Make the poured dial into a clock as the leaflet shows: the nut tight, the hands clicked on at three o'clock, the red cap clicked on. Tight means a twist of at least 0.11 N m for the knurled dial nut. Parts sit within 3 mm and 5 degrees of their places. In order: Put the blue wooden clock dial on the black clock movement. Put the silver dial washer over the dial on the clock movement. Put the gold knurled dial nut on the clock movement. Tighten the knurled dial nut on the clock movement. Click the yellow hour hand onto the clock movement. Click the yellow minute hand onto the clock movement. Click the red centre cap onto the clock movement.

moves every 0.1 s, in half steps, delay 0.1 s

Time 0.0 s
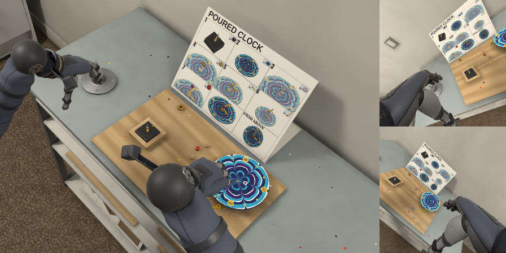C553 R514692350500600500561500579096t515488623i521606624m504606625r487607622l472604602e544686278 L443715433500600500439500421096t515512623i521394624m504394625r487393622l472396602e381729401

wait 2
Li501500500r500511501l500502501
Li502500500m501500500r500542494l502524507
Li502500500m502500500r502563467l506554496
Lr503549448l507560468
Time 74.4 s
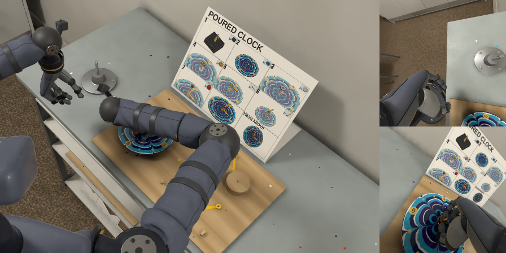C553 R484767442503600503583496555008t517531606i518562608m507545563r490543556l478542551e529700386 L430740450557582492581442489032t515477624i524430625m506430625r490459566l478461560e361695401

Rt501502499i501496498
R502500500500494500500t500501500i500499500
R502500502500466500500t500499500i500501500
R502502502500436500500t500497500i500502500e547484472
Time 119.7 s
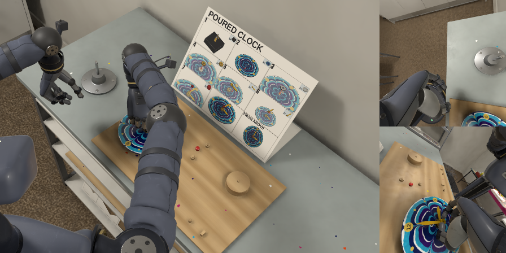C553 R484762442501600497521496402004t518533606i519558608m506545563r490543556l478542551e498697396 L430740450557582492581442489032t515477624i524430625m506430625r490459566l478461560e361695401

R500504500
R500504498
R500504498
R500504500
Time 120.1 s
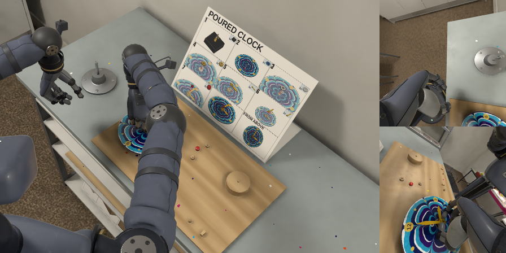C553 R484763442501600497521497402004t518533606i519558608m506545563r490543556l478542551e498697396 L430740450557582492581442489032t515477624i524430625m506430625r490459566l478461560e361695401

R500506500
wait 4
R500500500
hold
hold
hold
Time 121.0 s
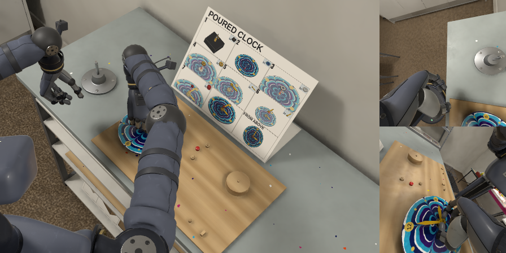C553 R484763442501600497521497402004t518533606i519559608m506545563r490543556l478542551e498697396 L430740450557582492581442489032t515477624i524430625m506430625r490459566l478461560e361695401

Rt500502499i500497498
R500502500t500501500i500499500
Rt500499500i500501500
Rt500497500i500503500
Rt500496500i500504500
Rt500494501i500506500m500500502r500499501l500499501
Rt500497500i499505500m500499505r500500503
Rm500500506r500499504l501498505
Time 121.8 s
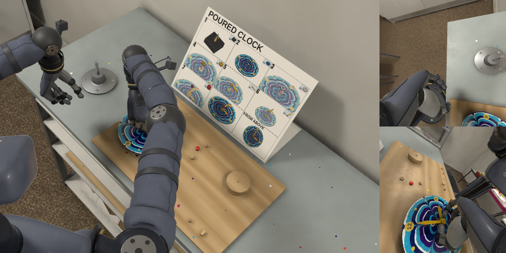C553 R484764442501600497521497402012t518528607i519565608m506544565r490543557l478541551e498698396 L430740450557582492581442489032t515477624i524430625m506430625r490459566l478461560e361695401

Rm500500506r500499503l501499504
Rm500500505r500497504
R500494500m500499504r500498504l500500502
R500482498r500498503
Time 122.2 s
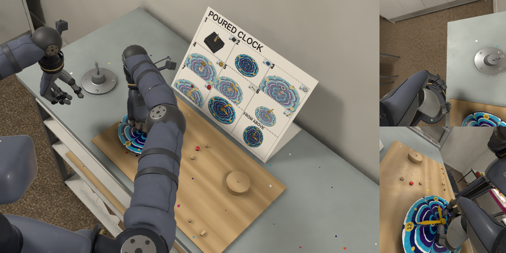C553 R484764442501600497521496402013t518527606i518567608m506544572r490540562l478540555e498698396 L430740450557582492581442489032t515477624i524430625m506430625r490459566l478461560e361695401

R500470498r500500502l500500502
R500464500r500500502
R500468500l500500502
R500482500e500484500 Le500502500
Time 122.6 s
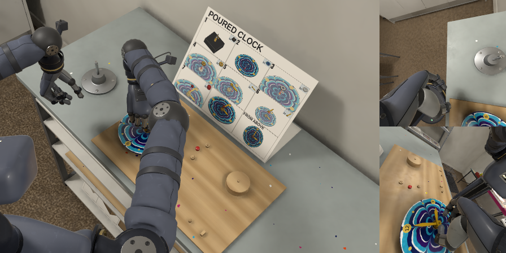C553 R484757442501600497521497402013t518527606i518567608m506543574r490540565l478540558e500694396 L430740450557582492581442489032t515477624i524430625m506430625r490459566l478461560e361695401

R500494500l501500501
hold
Rl501500501
R502500500500504500500t500501500i500499499
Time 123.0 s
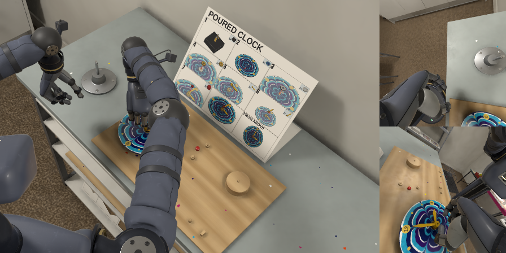C553 R484756442501600497521497402013t518527606i518567608m506543574r490540566l479540559e500692396 L430740450557582492581442489032t515477624i524430625m506430625r490459566l478461560e361695401

R508500497500514500500
R518500496500528500500
R527500492500544500500
R537500491500560502500
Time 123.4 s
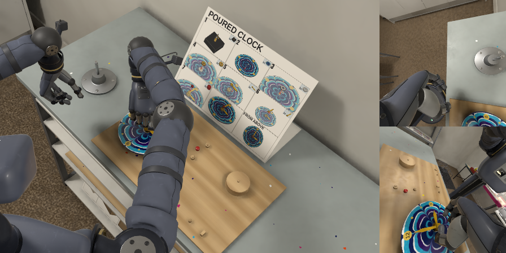C553 R486756441501600497506497400011t518528606i518566607m506543574r490540566l479539560e502693396 L430740450557582492581442489032t515477624i524430625m506430625r490459566l478461560e361695401

R545500488500574502500
R549500487500582500500e593492470 Le500502500
R549500487500584500500e598488461 Le500502500
R549498487500584502500e604492448
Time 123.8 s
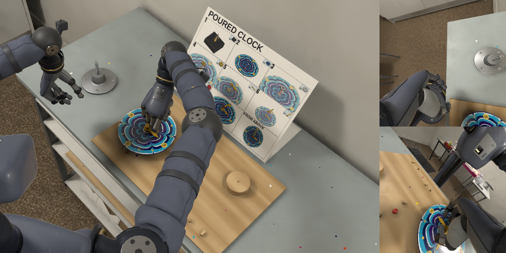C553 R496756439499600497452497412011t518528606i518566607m506543574r490540566l479539560e519693392 L430740450557582492581442489032t515477624i524430625m506430625r490459566l478461560e361695401

R550498485500584502500e605490438
R550498485500584502500e601488428
R550498485500586502500e596490421
R549498487500586500500e587490414
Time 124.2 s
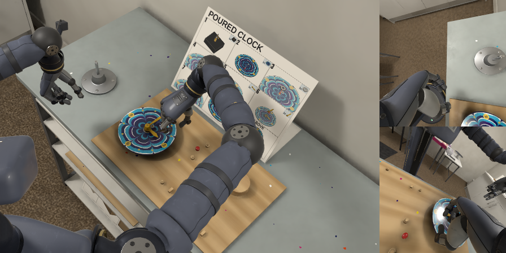C553 R506756436497600498410497457011t518528606i518566607m506543574r490540566l479539560e540691379 L430740450557582492581442489032t515477624i524430625m506430625r490459566l478461560e361696401

R549500486500584500500e579490409
R549500487502584502500e569490410
R549502486500584502500e559494411
R543508486500576500500e544494424
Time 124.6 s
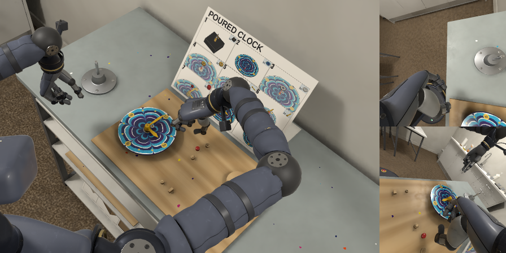C553 R518756433497600500404497527011t518528606i518566607m506543574r490540566l479539560e560688356 L430740450557582492581442489032t515477624i524430625m506430625r490459566l478461560e361696401

R531524492502556500500
R520538495502536500500
R510548497500518500500
R502540500
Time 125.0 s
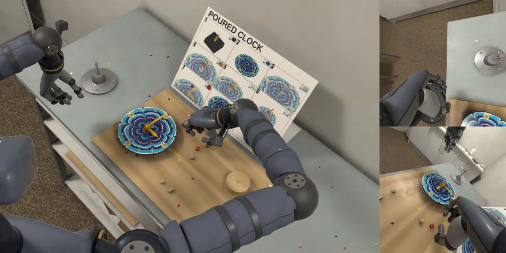C553 R523762432497600502416497554011t518528606i518566607m506543574r490540566l479539560e564689348 L430740450557582492581442489032t515477624i524430625m506430625r490459566l478461560e361696401

R500522500
hold
hold
hold
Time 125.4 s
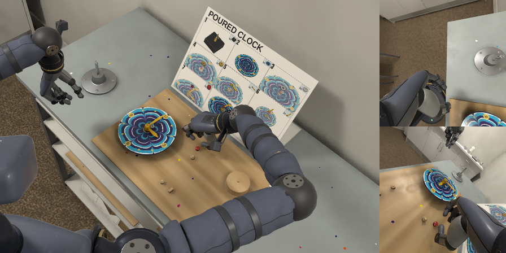C553 R523766432497600502416496554011t518528606i518566607m506543574r490540566l479539560e564691349 L430740450557582492581442489032t515477624i524430625m506430625r490459566l478461560e361696401

hold
R502512498
R501522496
R501530496
R500532498
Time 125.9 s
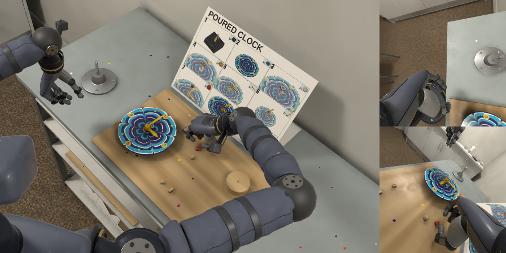C553 R523769431497600502416496554011t518528606i518566607m506543574r490540566l479539560e564692349 L430740450557582492581442489032t515477624i524430625m506430625r490459566l478461560e361696401

R500530500
R500522500
R500512500
hold
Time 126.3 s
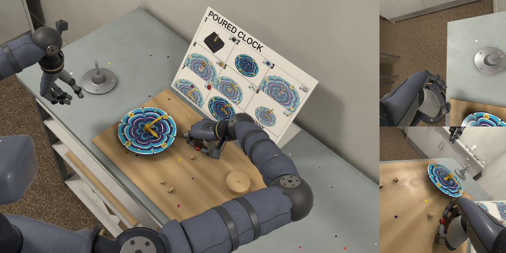C553 R523775431497600502416496554011t518528606i518566607m506543574r490540566l479539560e563694350 L430740450557582492581442489032t515477624i524430625m506430625r490459566l478461560e361696401

hold
Rt499500500
Rt500503500i500496500
Rt500504500
Rt500504500i500496500
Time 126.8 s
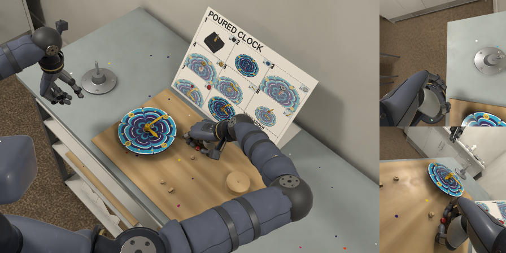C553 R523775431497600502416497554009t518529606i518564607m506543574r490540566l479539560e563695350 L430740450557582492581442489032t515477624i524430625m506430625r490459566l478461560e361696401

Rt500503500i501496500
Rt500502500i501496500
Rt500502500i501496500
Ri499500500
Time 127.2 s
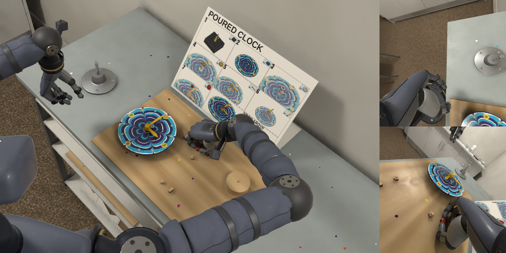C553 R523775431497600502416496554003t518533606i519559608m506543574r490540566l479539560e563695350 L430740450557582492581442489032t515477624i524430625m506430625r490459566l478461560e361696401

Rt500500499i500499499r500501500l500500499
Rt500503498i500497498m500500497r500501498l500500497
Ri501496498r500500497
Rt501504499i501496499m500500497r500500497l501500497
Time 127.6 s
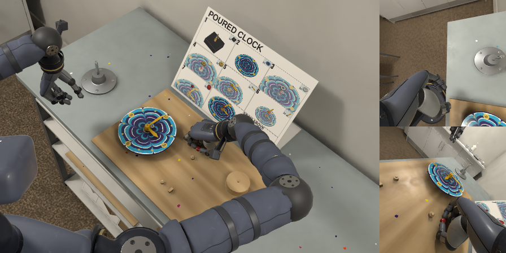C553 R523775431497600502416496554002t518534605i518558607m507543572r490540565l479540558e563695350 L430740450557582492581442489032t515477624i524430625m506430625r490459566l478461560e361696401

Ri501496499m500500497r500500497
Rm500500497r500500497l501501498
Rt500504498i500496498m500500497r500500497l500500498
Ri500495498m500500497r500500497l500500498
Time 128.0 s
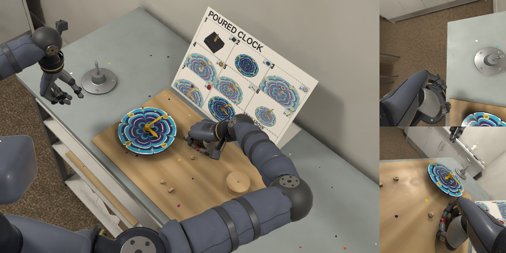C553 R523775431497600502416496554002t518534606i519558607m507543568r490540561l479540555e563695350 L430740450557582492581442489032t515477624i524430625m506430625r490459566l478461560e361696401

hold
Rm500500497r500501498l500501498
hold
R500496500
R500490500m500501499r499501499l500501499e500490502
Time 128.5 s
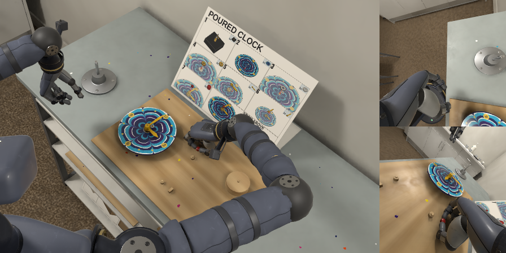C553 R523775431497600502416496554002t518534606i518558607m507543564r491541558l479541552e563695350 L430740450557582492581442489032t515477624i524430625m506430625r490459566l478461560e361696401

R500484500
R498480498
R500470498m500501499r500501499
R500456500
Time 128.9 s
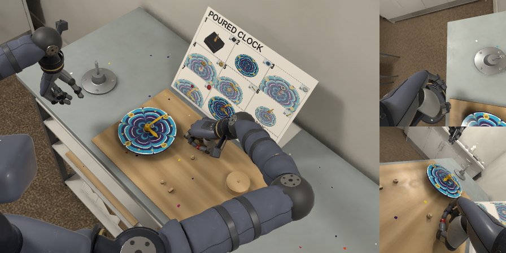C553 R523772431497600502416496554002t518534606i518557608m507544563r490541557l478542551e564693350 L430740450557582492581442489032t515477624i524430625m506430625r490459566l478461560e361695401

R494442503
R482434504
R459444511e492470513
R434464519
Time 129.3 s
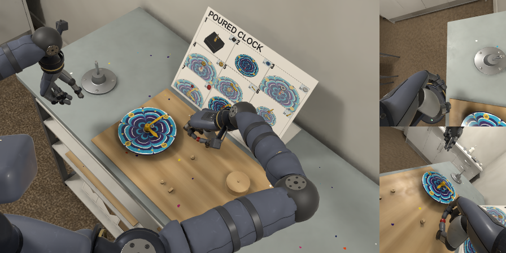C553 R522761431497600502416496554002t518534606i518557608m507545562r490542556l478542551e565689348 L430740450557582492581442489032t515477624i524430625m506430625r490459566l478461560e361695401

R413484528
R401496531
R397500532e458480564
R399500530e454478563
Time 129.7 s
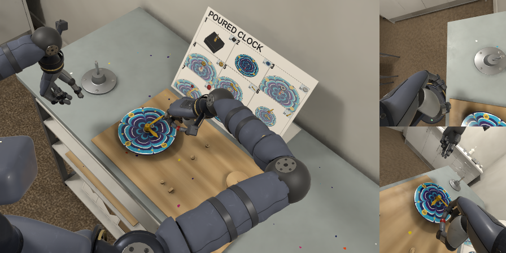C553 R504756437497600502416497554002t518534606i518557608m507545562r490542556l478542551e559685357 L430740450557582492581442489032t515477624i524430625m506430625r490459566l478461560e361696401

R413502526e455486556
R432506519e463496543
R461514511e475500527
R484520504
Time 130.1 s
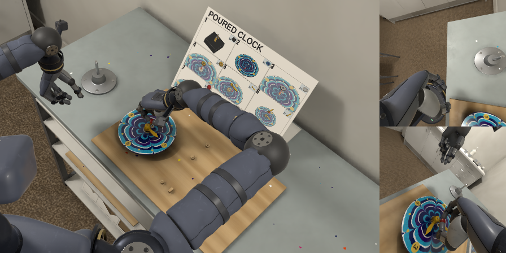C553 R486757442498600502416497554002t518534606i518557608m507545562r490542556l478542551e550681369 L430740450557582492581442489032t515477624i524430625m506430625r490459566l478461560e361696401

hold
R500504500
hold
hold
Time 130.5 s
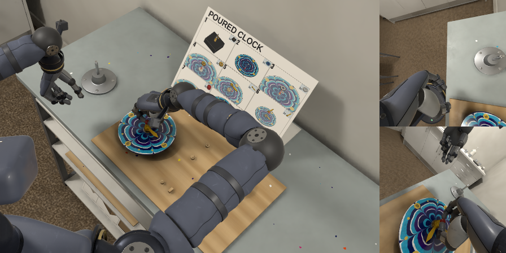C553 R484759443497600502416497554002t518534606i518557608m507545562r490542556l478542551e548682371 L430740450557582492581442489032t515477624i524430625m506430625r490459566l478461560e361696401

R502500498
R503500496
R501500496
R500504498
R500508500
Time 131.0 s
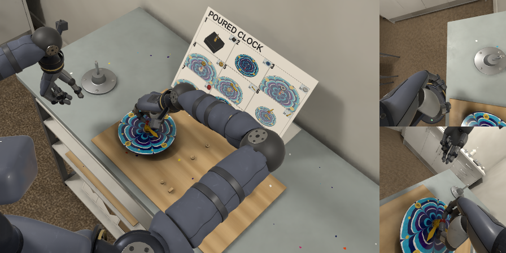C553 R484760443497600502416496554002t518534606i518557608m507545562r490542556l478542551e549682370 L430740450557582492581442489032t515477624i524430625m506430625r490459566l478461560e361696401

R500512500
R500510500
hold
hold
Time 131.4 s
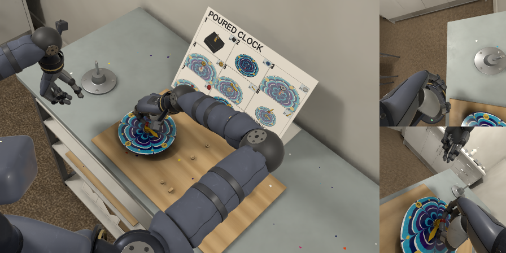C553 R484762443497600502416497554002t518534606i518558608m507545562r490542556l478542551e548683371 L430740450557582492581442489032t515477624i524430625m506430625r490459566l478461560e361696401

Rt500503499i501496498
Rt500501500i500499500
Rt500499500i500501500
Rt500497500i500502500
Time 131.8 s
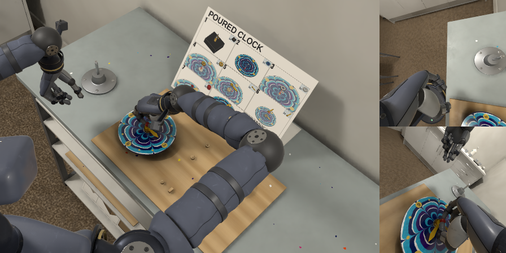C553 R484762443497600502416496554003t518534606i518558608m507545562r490542556l478542551e548683371 L430740450557582492581442489032t515477624i524430625m506430625r490459566l478461560e361696401

R500500500t500496500i500503500
Ri499503500
Rt500499500i499503500m500500501
Ri500503500m500499505r500498503l500498504
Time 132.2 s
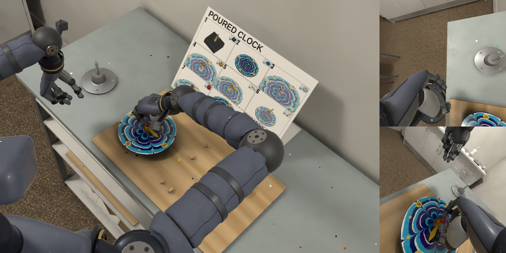C553 R484762442497600502416497554008t518530606i518561608m507545562r490542556l478542551e548683371 L430740450557582492581442489032t515477624i524430625m506430625r490459566l478461560e361696401

Rm500499506r500498506l500499503
Ri500501500m500500506r500499505l501498506
R500496500m500500506r500500503l501499504
R500492500m500499505r500500502l500499504
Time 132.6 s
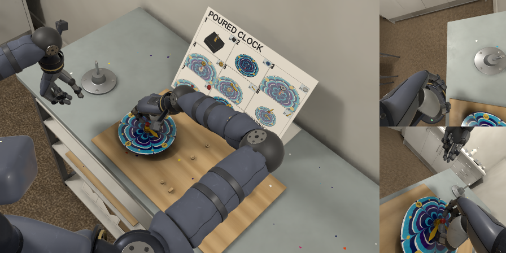C553 R484762443497600502416497554009t518530606i518564608m507544569r490540561l478540555e548683371 L430740450557582492581442489032t515477624i524430625m506430625r490459566l478461560e361696401

R500488500r500500502l500500502
R500488500m500500502r500500502
R502488500r500500502
R502492500r500500502
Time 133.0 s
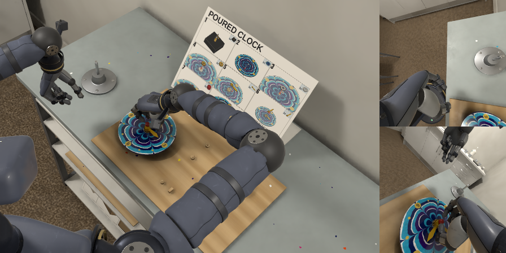C553 R484760443497600502416496554009t518530606i518564608m507543574r490540564l478539559e549682370 L430740450557582492581442489032t515477624i524430625m506430625r490459566l478461560e361696401

hold
hold
Rt500504500i500496500
Rt500505500i500495500
Ri501495500
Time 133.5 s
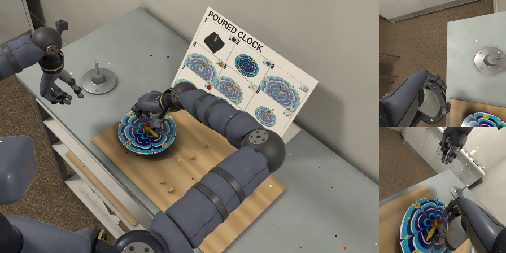C553 R484759443497600502416497554008t518531606i518563608m507544574r490540566l479539559e549682370 L430740450557582492581442489032t515477624i524430625m506430625r490459566l478461560e361696401

Ri501495500
Rt500501500i501495500
Rt500502500i500495500
Rt500502500i500495500
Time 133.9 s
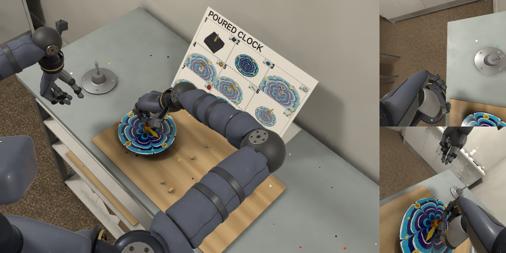C553 R484759443497600502416496554000t518535606i519556608m507544574r490540566l479539559e549682370 L430740450557582492581442489032t515477624i524430625m506430625r490459566l478461560e361696401

Rt500503500
Rt500503500
R500502500t500504500
Rt500504500
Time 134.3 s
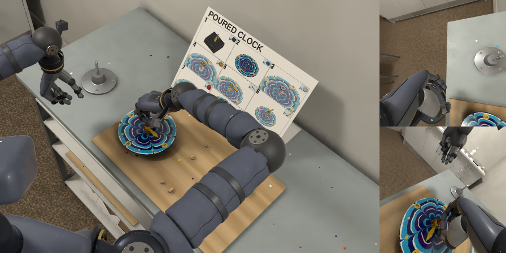C553 R484759443497600502416497554000t518538606i519552608m507544574r490540566l479539559e549682370 L430740450557582492581442489032t515477624i524430625m506430625r490459566l478461560e361696401

R500504500t500502500i500499499
R500506500t501502498i501496498m500500499r500500499
R500508500m500500497r500500497l500500498
R500508498t501504497i501495497
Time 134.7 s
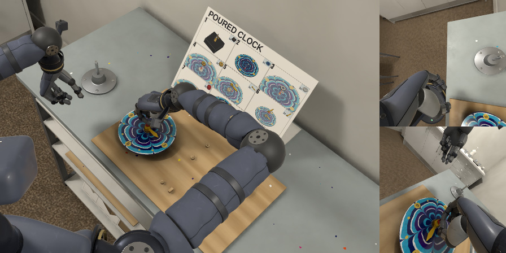C553 R484759443497600502416496554000t518540607i519552608m507544574r490540566l479539559e549682370 L430740450557582492581442489032t515477624i524430625m506430625r490459566l478461560e361696401

R502510498t500506497i501494497m500500497r500500497l501500497
R502512498m500500497r500500497
R502512498m500500497r500500497l501501498
R502514498m500500497r500500497l501501498
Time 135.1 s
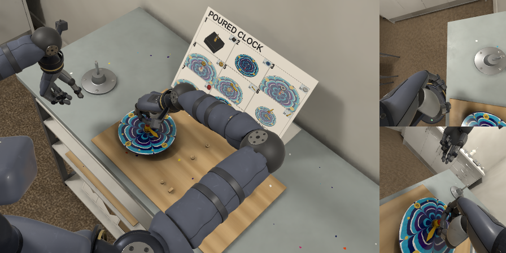C553 R484760443497600503416496554000t518540605i520550607m507544569r490540561l479539556e549683370 L430740449557582492581442489032t515477624i524430625m506430625r490459566l478461560e361696401

Rm500500497r500500497l500501498
Rm500500497l500500498
Rm500500497r500501498l500500498
Rm500500497l500501498
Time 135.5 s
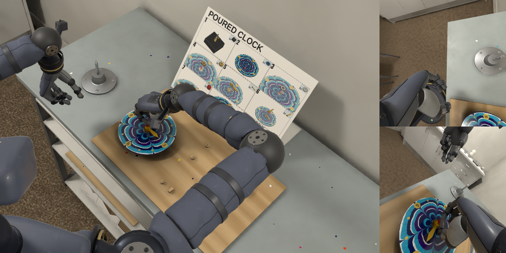C553 R484760443497600503416496554000t518540605i520550607m507544566r490540559l479540553e549683370 L430740449557582492581442489032t515477624i524430625m506430625r490459566l478461560e361696401

R502510498t501505498m500501498
R502496498t501496509i498505509m500500502r500500501l500500501
R504478497t499472519i495532520m500500506r500499502l501497503
R509456493t493452516i496552516r500500505l500499504e508478487
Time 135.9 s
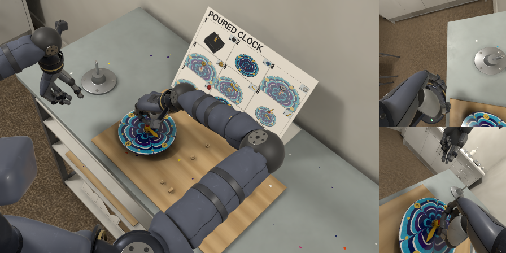C553 R484759443497600502416496554000t518540608i519551609m507544564r490541558l479541552e549683370 L430740450557582492581442489032t515477624i524430625m506430625r490459566l478461560e361696401

R518442485t498457507i498545506m499500506r500500505l500499504e517470474
R537438475t499475499i500523497m499500506r500500503e529474458
R556446462t501490498r500500502l500500502e541486442
R565450455t500496499m500500502r500500502l500500502e544492434
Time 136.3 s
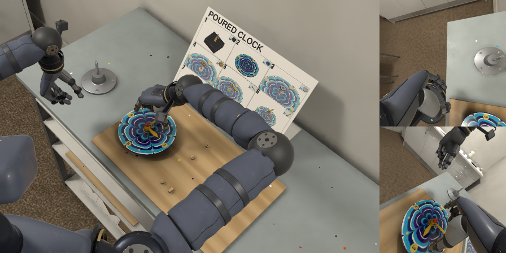C553 R488748440497600502416496554067t515491624i515603625m506544572r491540563l479539557e553678364 L430740450557582492581442489032t515477624i524430625m506430625r490459566l478461560e361696401

R568454453e543500430
R566456453r500500502l501500502e537504432
R563458457e532506435
R552466465e523508448
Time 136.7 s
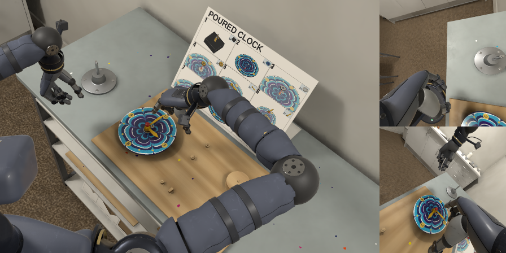C553 R503738430497600503416496554071t515487623i515604624m506544574r491540565l479539559e562677349 L430740450557582492581442489032t515477624i524430625m506430625r490459566l478461560e361696401

R539476475e515508464
R520488487
hold
hold
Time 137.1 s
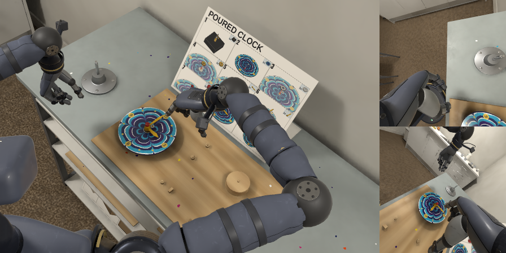C553 R511733424497600502416496554072t515487623i515604624m506544574r491540566l479539560e566679341 L430740450557582492581442489032t515477624i524430625m506430625r490459566l478461560e361696401

hold
hold
hold
hold
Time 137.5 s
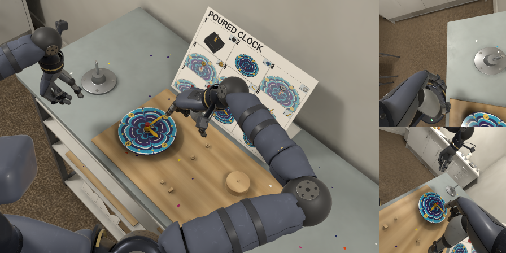C553 R511733424497600502416496554072t515487623i515604624m506544574r491540566l479539560e566679341 L430740450557582492581442489032t515477624i524430625m506430625r490459566l478461560e361696401

hold
hold
hold
hold
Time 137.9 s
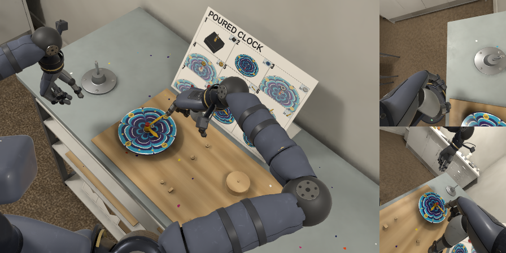C553 R511733424497600502416497554072t515487623i515604624m506544574r491540566l479539560e566679341 L430740450557582492581442489032t515477624i524430625m506430625r490459566l478461560e361696401

hold
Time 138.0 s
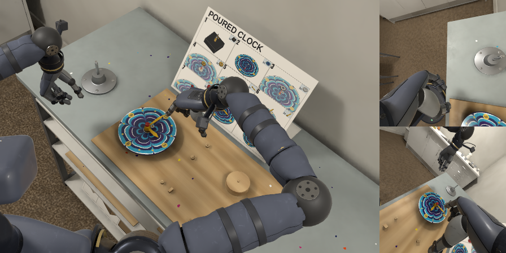C553 R511733424497600502416497554072t515487623i515604624m506544574r491540566l479539560e566679341 L430740450557582492581442489032t515477624i524430625m506430625r490459566l478461560e361696401

hold
hold
hold
hold
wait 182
done
